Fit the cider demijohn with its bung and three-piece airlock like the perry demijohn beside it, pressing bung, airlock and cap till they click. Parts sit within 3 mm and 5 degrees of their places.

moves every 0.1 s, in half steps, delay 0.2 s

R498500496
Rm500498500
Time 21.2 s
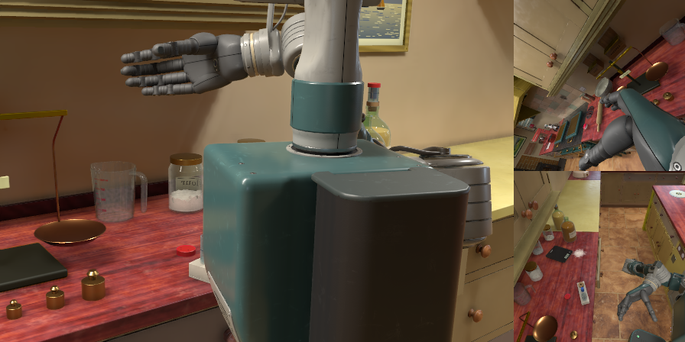C515 R460519457416506446449521583096t515488623i521606624m504606625r487607622l472604602e548572504

Ri498500500m500481499r500489501l500498501
Ri496500500m500456485r500458494l502476507
Ri495500500m502445462r502437467l506446496
Rm502459456r503449447l507439468
Ri498500500m502482469r502476457l505461455
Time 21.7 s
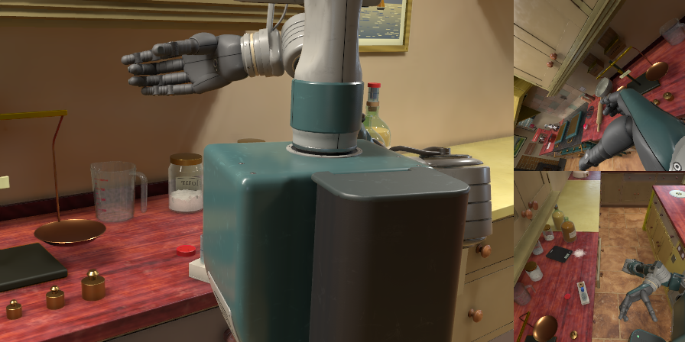C515 R460519457416506446449521583086t515488623i518605624m504572617r487577620l473589608e548572504

Rl501489465
Rm500499494l500501484
Rm500500495r500500498l500501494
Rr500501496l501500497 B501498501
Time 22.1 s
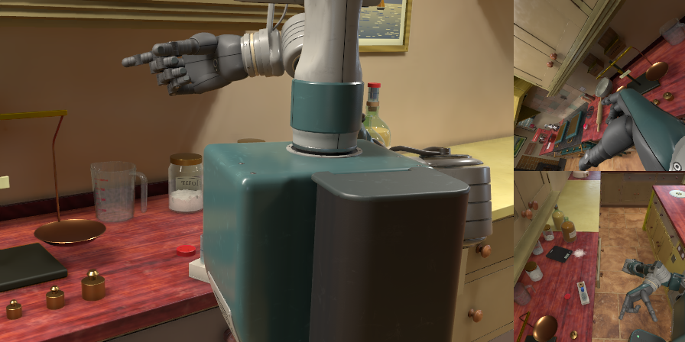C515 R460519457416506446449521583072t515488623i516605624m506544579r490539571l478538564e548572504

Rr500501496 B503494503
Rr500500498 B506488507
Rr500501499 B509482511
B511476515
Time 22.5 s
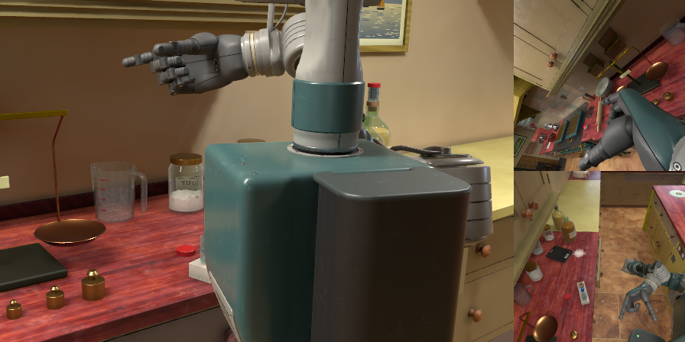C515 R461519457416506446448521583072t515488623i516605624m506544574r490540567l479539560e548572505

B514470518
Rr500500499 B517465521
B520460523
B521456526
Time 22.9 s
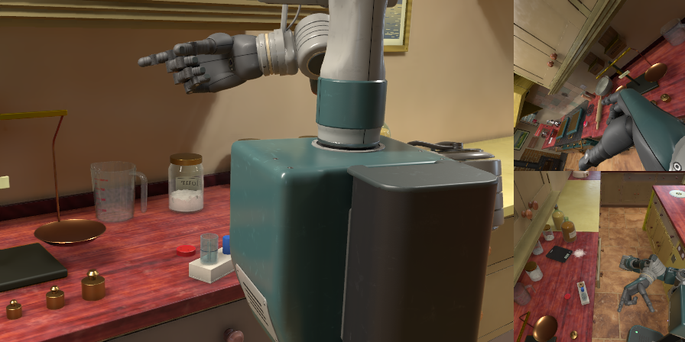C515 R468519464419506441444521580072t515488623i516605624m506544574r490540567l479539560e553572516

B523453529
B525450531
B527447532
B528445533
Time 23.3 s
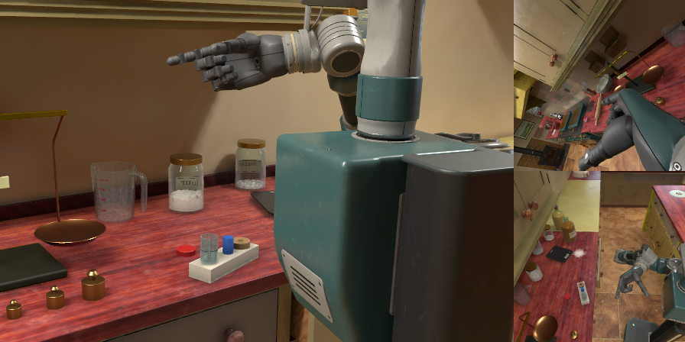C515 R477519473424506436438521576072t515488623i516605624m506544574r490540566l479539560e557572529

B529443534
B529442535
B529442535
B528443535
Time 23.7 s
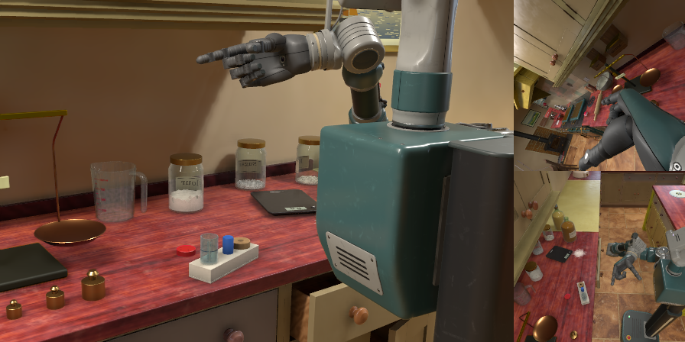C515 R488520487430506429431521569072t515488623i516605624m506544574r490540566l479539560e562572550

B528444534
B527446534
B527448532
B525450530
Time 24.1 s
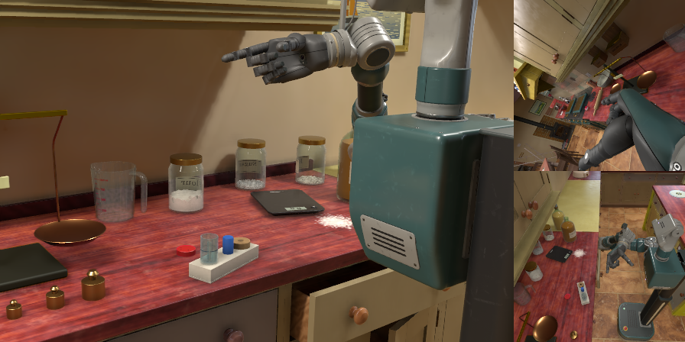C515 R498519502438506422424521562072t515488623i516605624m506544574r490540566l479539560e565572573

B523453528
B521458526
B519463523
B516467520
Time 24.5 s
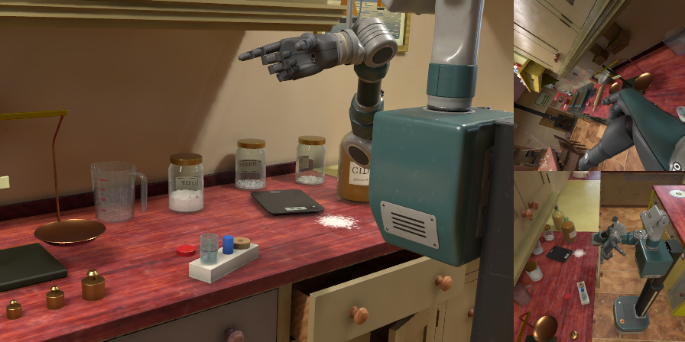C515 R505520516445506417419521555072t515488623i516605624m506544574r490540566l479539560e566572593

B513472517
B510477513
B508484509
B505490506
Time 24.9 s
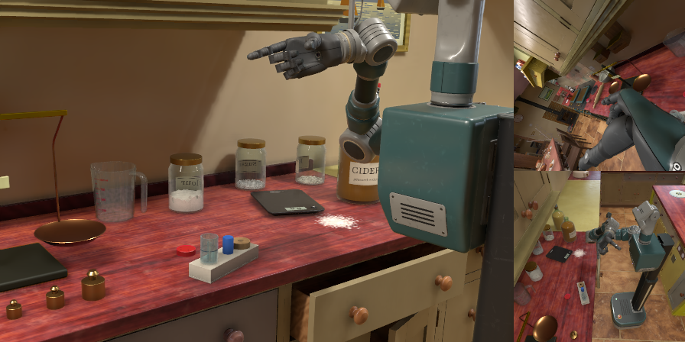C515 R509520525450506414416521550072t515488623i516605624m506544574r490540566l479539560e565572606

B502496503
hold
hold
hold
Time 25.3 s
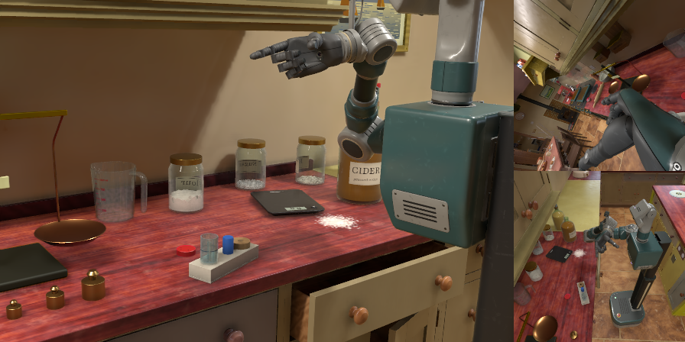C515 R510520528451506413415521549072t515488623i516605624m506544574r490540566l479539560e565572610

hold
R498516509504504495500t500502501i500498501
R495536516510508490500t500507501i500493501
R491556527517512485500t500512501i500488501
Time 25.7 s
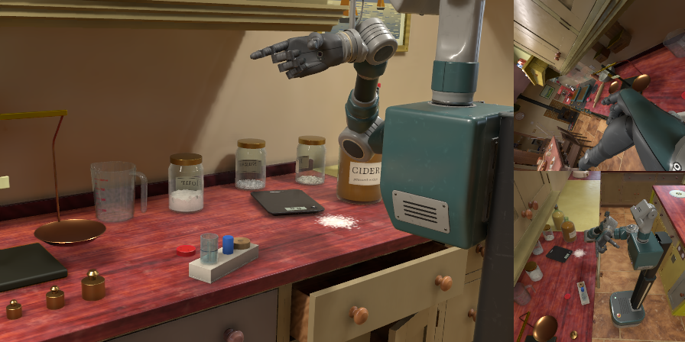C515 R510521528450508413416522550072t515488623i516605624m506544574r490540566l479539560e566572611

R489570532521514481500t500514501i500488500
R487578538523518478500
R486582540524518476500i500492500
R486582540524520476500t500503498
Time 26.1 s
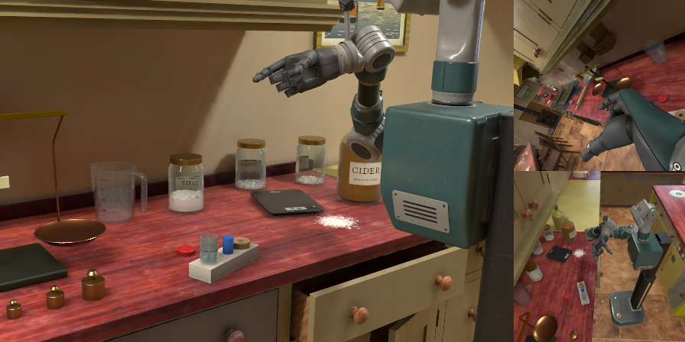C515 R508535536444526421425524561049t515503626i516590625m506544574r490540566l479539560e572573614

R484582541524520476500t500507499i500494500
R484582541526518477500t500504500
R484582541524518476500t499500500i500501500
R486584540524520476500t500507500i500493500m500500499r500500499l500500499
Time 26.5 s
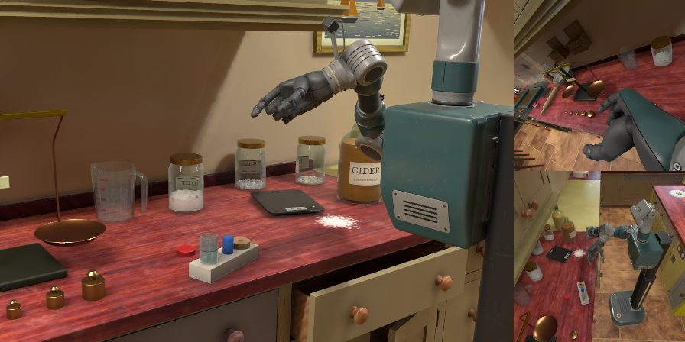C515 R505554547440548436438524575040t515509624i516583625m506544574r490540566l479539560e577574617

R486584540524520476500t500502500i499499500m501500500r501500500
R484584539524518476500t501504500i500495500r500500499
R483582540523518478500t500499500i500503500m500500501r500500501
R483584540525520479500t500499500e497502497
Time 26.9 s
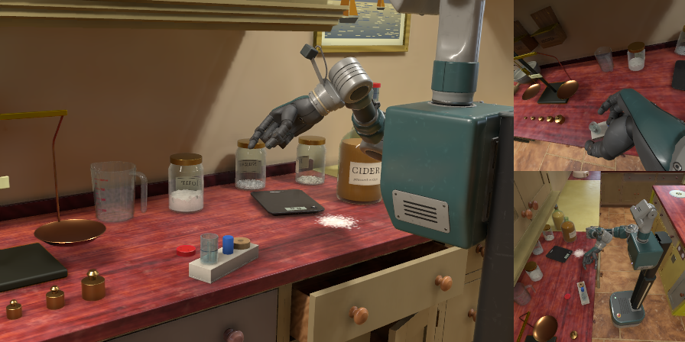C515 R502570556442565451451520585035t515512624i515580626m506544574r490540566l479539559e579575617

R484584539526520477500
R485584534524518476500e483500492
R485588529523518478500e479486494
R487588523523518478500e473488491
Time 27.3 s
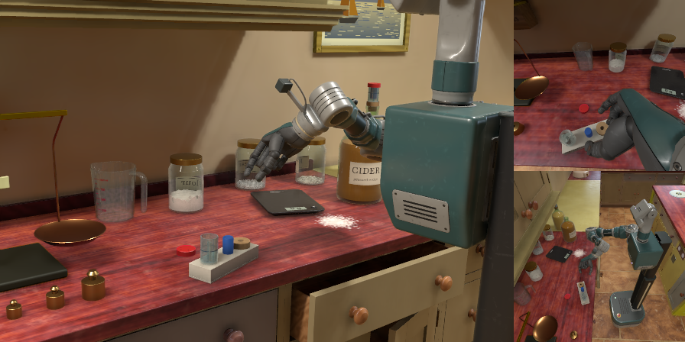C515 R499589566449581472466511593037t515511624i515582626m506544575r490540567l479539559e578576617

R489582517521516481500e471504485
R495568506513510487500e484518487
R500548500505504497500
R503526497
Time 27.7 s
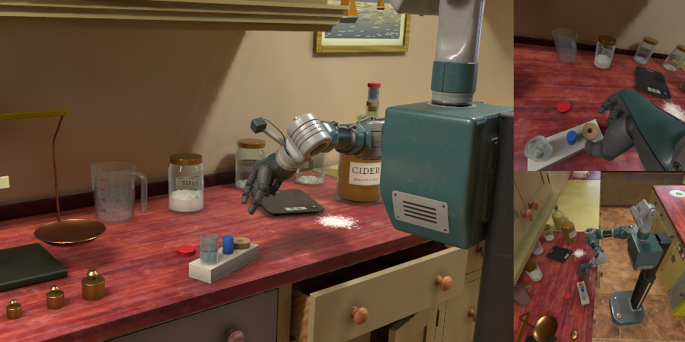C515 R497607572460591490478501598037t515511624i515582626m506544575r490540567l479539559e572575614

R500508497
hold
hold
hold
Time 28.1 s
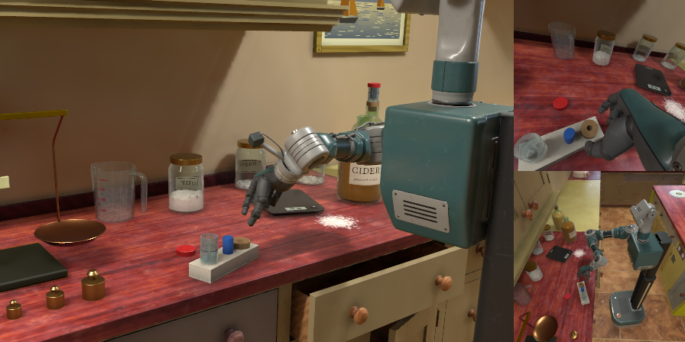C515 R497612572460591491479500598037t515511624i515582626m506544575r490540567l479539559e572578613

hold
R501498496
R501498493
hold
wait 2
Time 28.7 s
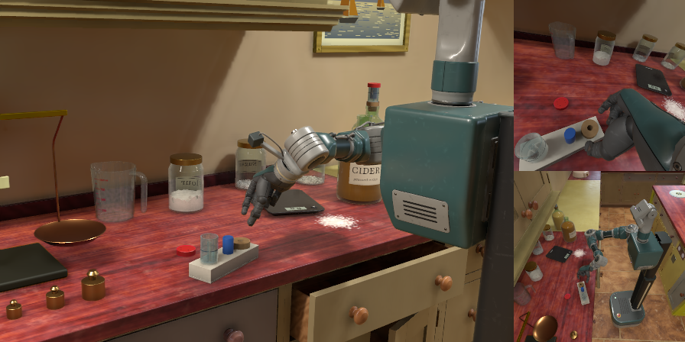C515 R497612571460591491479500598037t515511624i515582626m506544575r490540567l479539559e572578613

R493510505t500502500i500498500
R486522511t500506500i500494500m500500499r500500499
R484534513t500502500i500498500
R486538511t500507499i500493499
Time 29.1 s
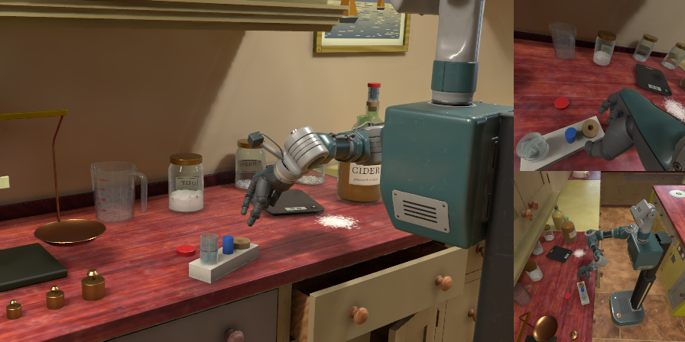C515 R496613572460591491479500598036t515512624i515581626m506544575r490540567l479539559e572579613

R491538508t500499500i500502500
R496536502m500500501l500500501
R500528497e504510498
R500520497e501504498
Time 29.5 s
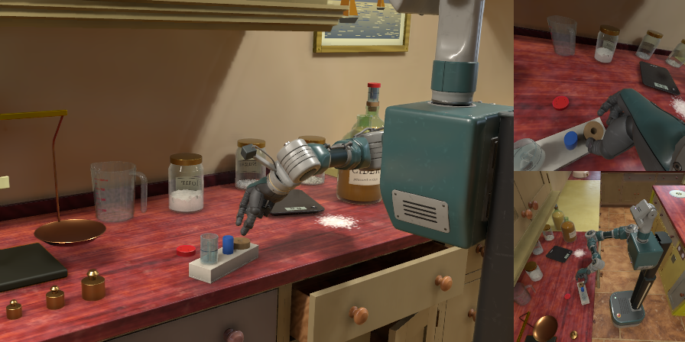C515 R494620575460591491479500598028t515517624i515576625m506544574r490540566l479539559e574582613

R500510497
hold
hold
hold
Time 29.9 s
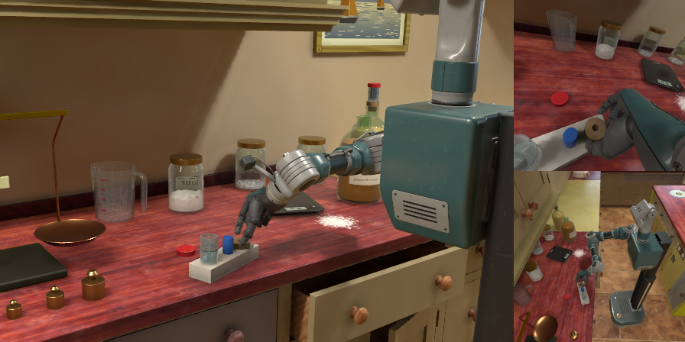C515 R493625575460591491479500598033t515514624i515580626m506544575r490540566l478539560e574583612

R501504498
R503508497
R501512496
R500512497
R500510497
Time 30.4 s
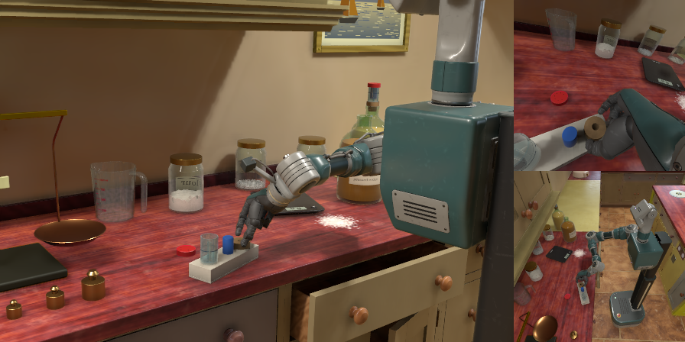C515 R494626575460591491479500598033t515514624i515580626m506544575r490540566l478539560e575584612

R500510497
R500512497
R500512497
R500500497
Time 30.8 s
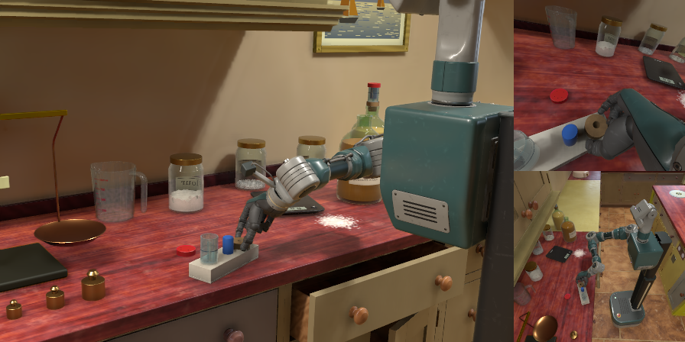C515 R494628575460591491479500598033t515514624i515580626m506544575r490540566l478539560e575585612

Rt499499500
hold
hold
hold
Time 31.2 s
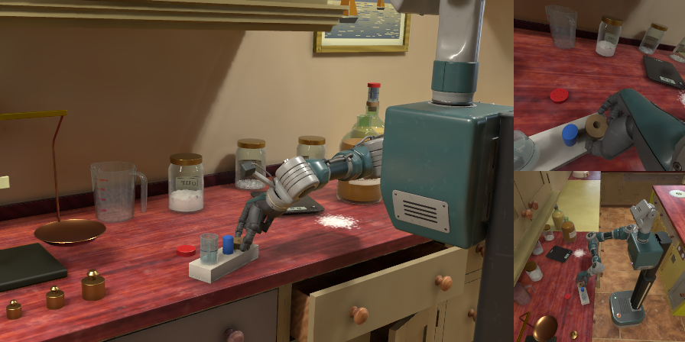C515 R493629575460591491479500598034t515514624i515580626m506544575r490540566l478539560e575586612

hold
R501498496t499504500i499496500
Rt500505500i500495500
R500496497i500495500
R500496497t500504500i500494500
R500494497t500504500i500494500
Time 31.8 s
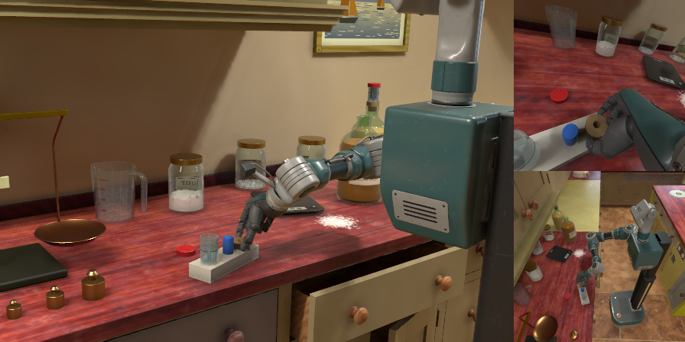C515 R494628575460591491479500598028t515517624i515577626m506544575r490540566l478539560e575586612

R500494497t500504500i500494500
R500488497t500504499i500495499m500500499l500500499
R500484497t500510498i501490497m500500497r500501498l501500498
R500488497t501515497i502486496r500500497l501500497
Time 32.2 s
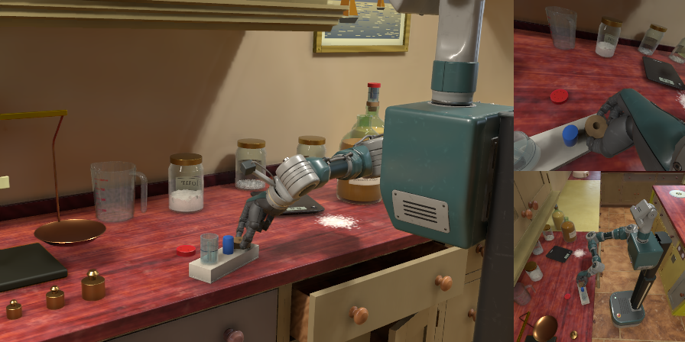C515 R494627575460591491479500598025t515519625i515573626m506544575r490540566l478539560e575585612

Rm500500497r500500497
Rt501515497i501486497m500500497r500500497l501501497
Rm500500497r500500497
Rm500500497r500500497l501501498
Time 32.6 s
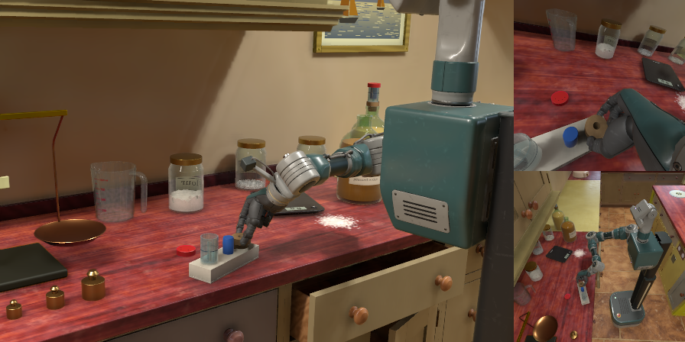C515 R494625575460591491479500598024t515519624i515572625m506544571r490540563l479539557e575584612

Rm500500497r500500497l500500498
R501500498
Rm500500497r500501497l500500498
hold
Rm500500497l500501498
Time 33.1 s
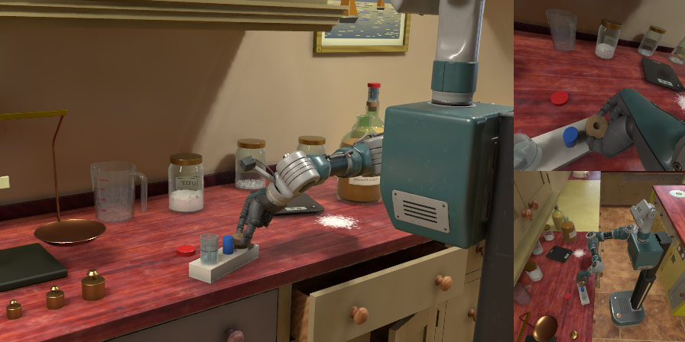C515 R494625575460591491479500598023t515520624i514572625m506544567r490540559l479540554e575584612

hold
Rm500501498r499501499l500501499
R500488497
R501470498
R511452509r500502499l500501500e507472513
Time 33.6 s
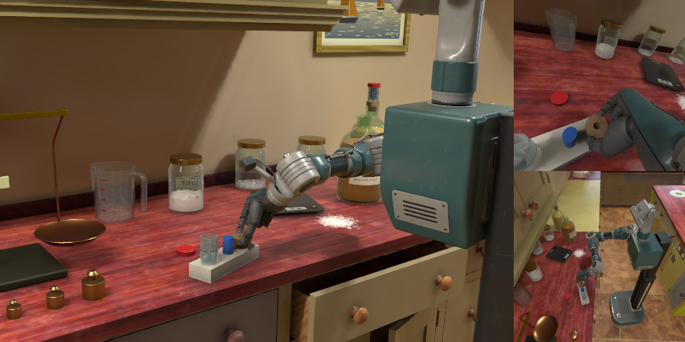C515 R494625575460591491479500598024t515520624i514572625m506544563r490542557l479541551e575584612

R527444530e533466526
R545442552e561464536
R560448566e584464539
R565452573501504498500e591462537
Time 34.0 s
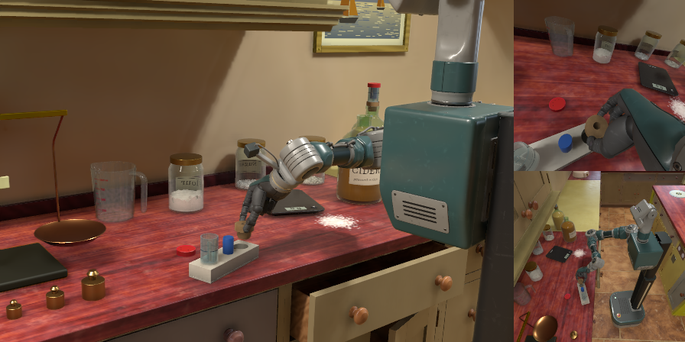C515 R496617578460591491479500598024t515520624i514572625m506545563r490543556l478542551e577580615

R566458574501508498500e593468529
R565460573500512500500e593470521
R566462574500512500500
R566462577501514498500
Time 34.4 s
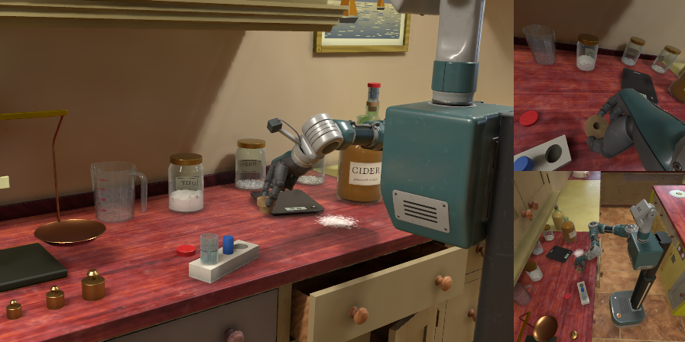C515 R509607593460591493482500598024t515520624i514572625m506545563r490543556l478542551e596572623

R568464578501514498500
R568466575501514498500e598472497
R568466575500512500500e598470490
R568464575500514500500e592474485
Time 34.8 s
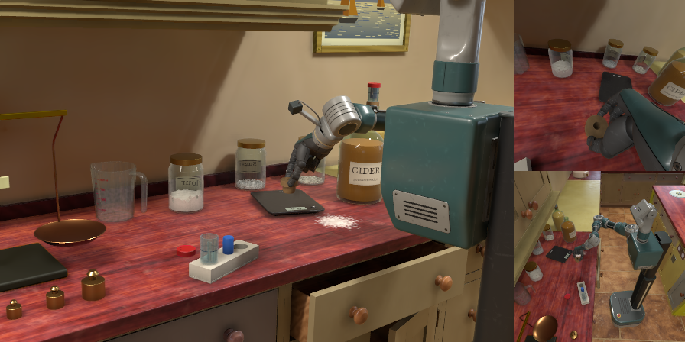C515 R523599610459591496491500600024t515520624i514572625m506545563r490543556l478542551e616567625

R568464575501514498500e588480481
R565464576501514498500e577480478
R566464577501514498500e577480475
R568464575500514500500
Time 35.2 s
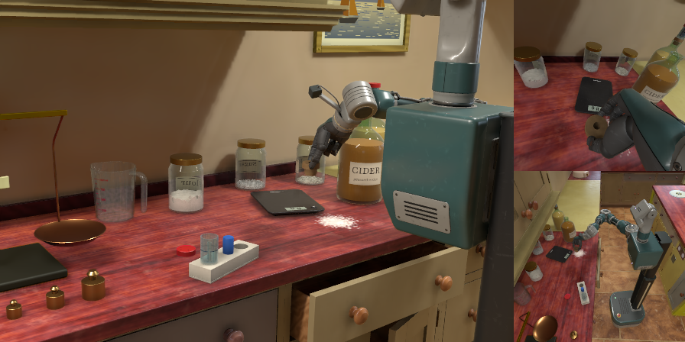C515 R540591628460591501502500600024t515520624i514572625m506545563r490543556l478542551e639560621

R568464575500514500500
R566464574500512500500
R566464574503512500500
R568464575503514500500t500515497i503486497
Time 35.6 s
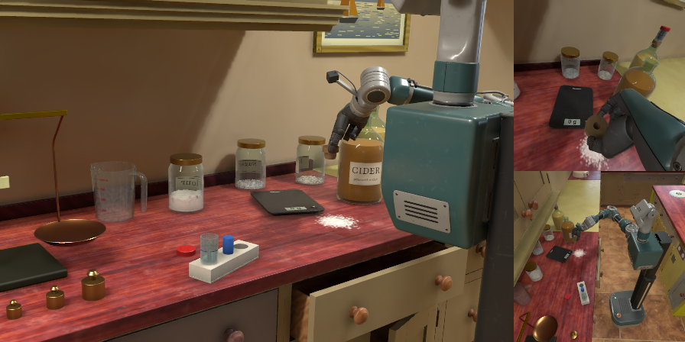C515 R552584643460591504511500599024t515520624i514572625m506545563r490543556l478542551e649558617

R568464575500514500500
R566464574500514500500
R566464574500514500500
R566464574500514500500
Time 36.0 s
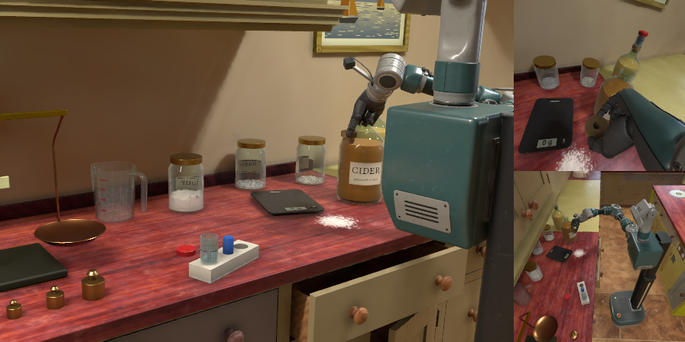C515 R567577660460591508520500598024t514520624i515572625m506545563r490543556l478542551e657556612

R566464574500514500500
R565464573501512498500
R563464572501512498500
R557468564
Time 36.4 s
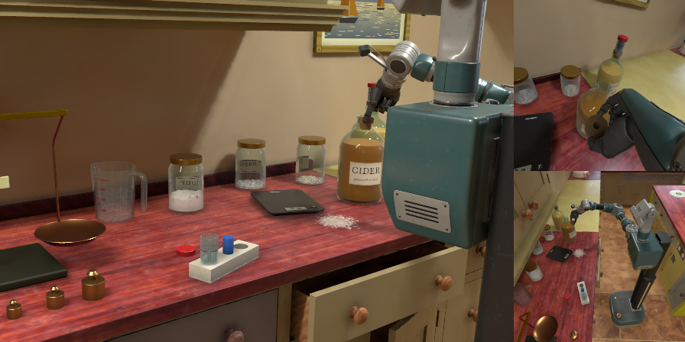C515 R581570677461591512530501595024t514520624i516572625m506545563r490543556l478542551e660555610

R547474551502504501500e494492501
R530482532e498492499
R514490511t502514497
hold
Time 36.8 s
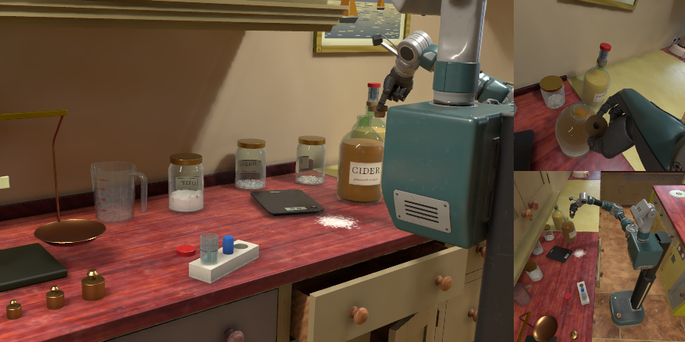C515 R593563691462591514535500594024t514520624i516572625m506545563r490543556l478542551e658554611

R498500496
hold
R487500510
R463500529
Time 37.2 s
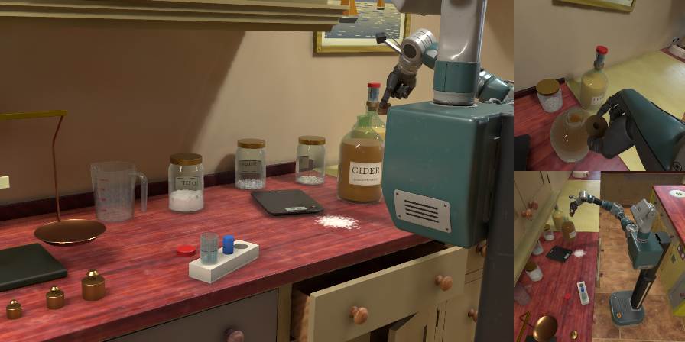C515 R595562693462591515536500593024t514520624i516572625m506545563r490543556l478542551e658554611

R446502544t503515497i501486497
R446506544
R462506531
R483508512
